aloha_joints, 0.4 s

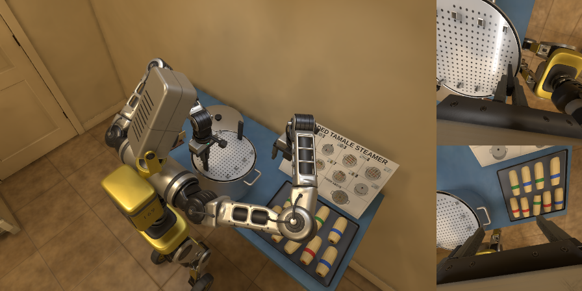R joints 143 65 -118 102 -65 106 -144, 377 -339 353, 0 0 -100, 0 -100 0, 110. L joints 124 5 -90 114 122 -80 16, 238 -49 283, 1 0 -100, -100 0 -1, 12. Torso joints 472. Base. Camera -181 -513 1109, 47 43 -77, 66 -75 -2
[2.163, 0.093, -1.570, 1.987, 2.134, -1.396, 0.273, 0.11, 2.494, 1.136, -2.053, 1.787, -1.133, 1.849, -2.518, 1.00, 0.472, 0.000, 0.000, 0.000]

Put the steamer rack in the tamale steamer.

[2.043, 0.013, -1.786, 2.085, 1.893, -1.186, 0.388, 0.00, 2.494, 1.135, -2.052, 1.787, -1.132, 1.850, -2.518, 1.00, 0.471, 0.000, 0.000, 0.000]
